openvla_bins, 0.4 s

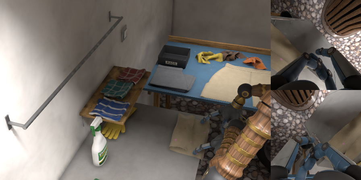R 483 231 1900, -33 80 50, -89 -45 12, 113, tips 0 -20 177, -25 0 112, 0 113 178, 17 0 145. L 412 358 1709, -14 67 73, 94 33 -12, 104, tips 0 12 177, -25 0 112, 0 -112 178, 17 0 145. Base. Camera 2206, -1 -81 -59

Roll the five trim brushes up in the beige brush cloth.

130 127 127 128 128 128 147 128 128 128 128 128 128 128 128 128 128 128 128 129 126 127 128 128 128 136 128 128 128 128 128 128 128 128 128 128 128 128 128 128 128
